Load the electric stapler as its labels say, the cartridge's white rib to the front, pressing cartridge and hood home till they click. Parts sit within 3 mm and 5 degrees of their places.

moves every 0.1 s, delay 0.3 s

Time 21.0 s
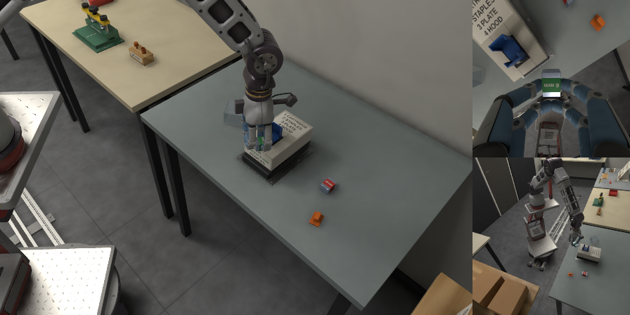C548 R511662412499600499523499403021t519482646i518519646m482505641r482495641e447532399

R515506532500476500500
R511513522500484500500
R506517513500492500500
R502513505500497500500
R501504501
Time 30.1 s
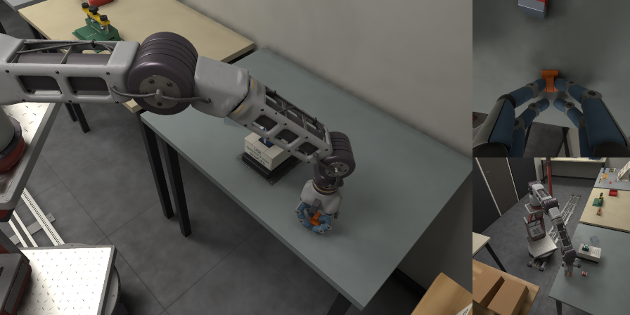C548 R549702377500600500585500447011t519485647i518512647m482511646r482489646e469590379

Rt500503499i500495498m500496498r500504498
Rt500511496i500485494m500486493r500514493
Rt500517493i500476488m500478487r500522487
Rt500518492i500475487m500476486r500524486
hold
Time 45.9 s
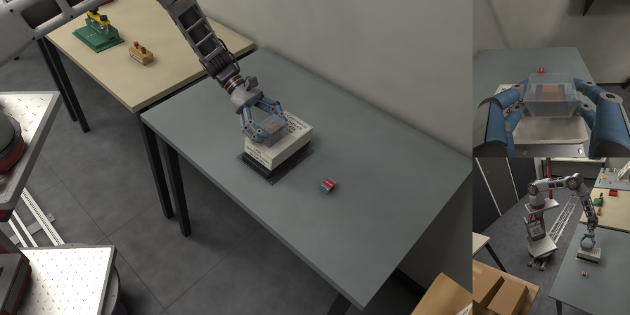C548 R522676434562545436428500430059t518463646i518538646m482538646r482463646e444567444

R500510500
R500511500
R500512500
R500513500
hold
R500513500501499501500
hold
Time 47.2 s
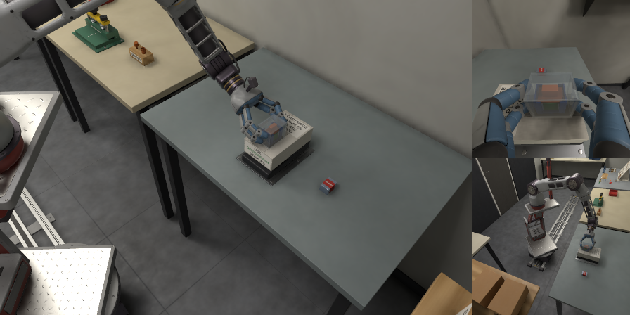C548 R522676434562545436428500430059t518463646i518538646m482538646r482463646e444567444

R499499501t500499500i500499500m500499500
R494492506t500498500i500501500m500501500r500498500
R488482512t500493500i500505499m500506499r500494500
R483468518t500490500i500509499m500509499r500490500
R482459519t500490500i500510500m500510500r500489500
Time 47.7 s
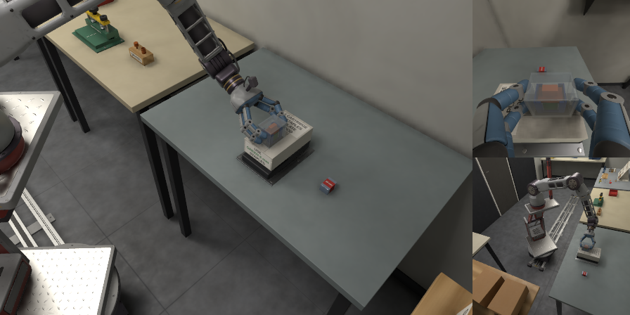C548 R522676434562546436428500430065t518460646i518541647m482541647r482460646e444566444

R485457517i500506500m500506500r500493500
R489464512
R494479506
R498492502
hold
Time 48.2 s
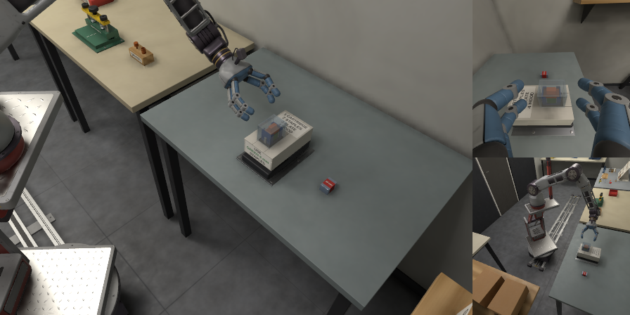C548 R514658442563546437429500430086t518449646i518551647m482551647r482449647e436552447

hold
hold
hold
hold
hold
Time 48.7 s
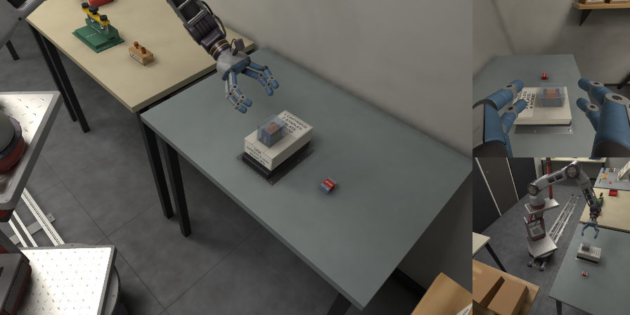C548 R513654443562546437429500430086t518449646i518551647m482551646r482449647e433548446

hold
hold
hold
hold
hold
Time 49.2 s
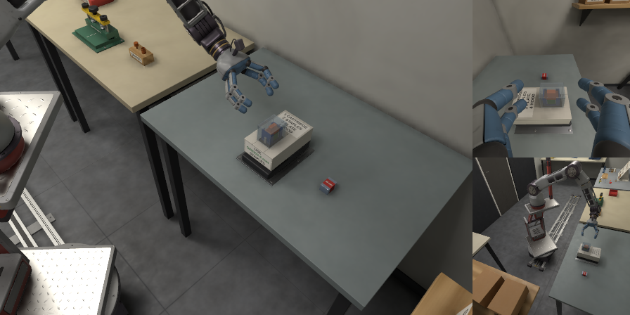C548 R513654443562546437429500430086t518449646i518551647m482551646r482449647e433548446

done
